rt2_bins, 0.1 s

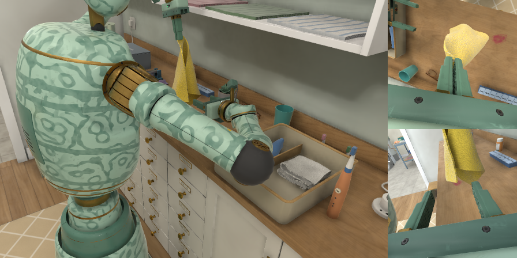R 401 -105 171, 7 99 -14, 100 -7 0, 60. L 417 85 352, 0 -27 -96, 0 96 -27, 3. Base. Camera -200 -855 600, 52 70 -49, 81 -58 3

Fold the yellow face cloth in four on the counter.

0 132 131 126 127 132 133 117 128 128 128 128 128 128 247 128 128 128
